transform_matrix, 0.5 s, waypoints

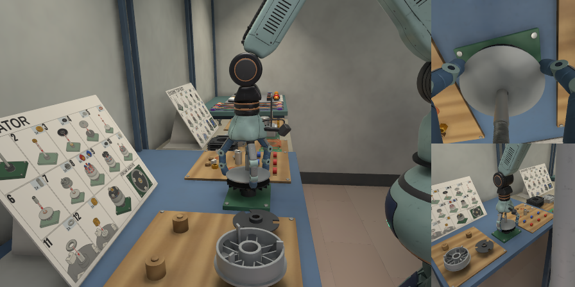R 387 139 61, 0 0 -100, 42 91 0, 102, tips 0 -60 147, 51 28 147, -51 29 147. Base. Camera 97 789 342, 48 -83 -27, -87 -49 -4
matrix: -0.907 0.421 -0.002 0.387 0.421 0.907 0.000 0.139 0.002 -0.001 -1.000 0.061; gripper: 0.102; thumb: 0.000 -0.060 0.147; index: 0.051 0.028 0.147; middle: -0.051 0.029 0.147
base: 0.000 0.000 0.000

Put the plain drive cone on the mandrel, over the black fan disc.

matrix: -0.907 0.421 0.001 0.387 0.421 0.907 0.001 0.139 0.000 0.001 -1.000 0.047; gripper: 0.104; thumb: 0.000 -0.066 0.149; index: 0.053 0.031 0.149; middle: -0.053 0.031 0.149
